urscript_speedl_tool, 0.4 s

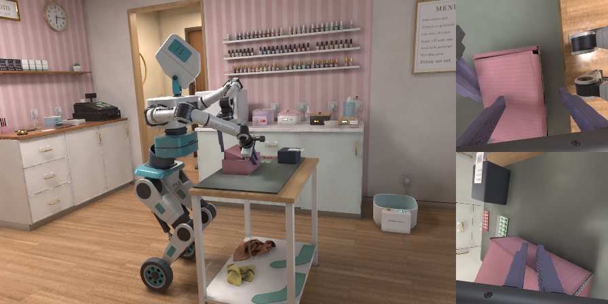R 126 427 1824, 26 70 66, -26 71 -65, 18. L 5 367 1881, 9 100 -4, -92 10 37, 104. Base. Camera 496, -1 20 98, 100 5 0

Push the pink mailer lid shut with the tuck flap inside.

speedl(in_tool([0.031, -0.019, -0.093, 0.00, 0.00, 0.00]), a=5) # right
rq_move(220) # right
speedl(in_tool([0.000, 0.032, 0.057, -0.12, -0.01, 0.00]), a=5) # left
rq_move(47) # left
set_base([0.000, 0.000, 0.000])
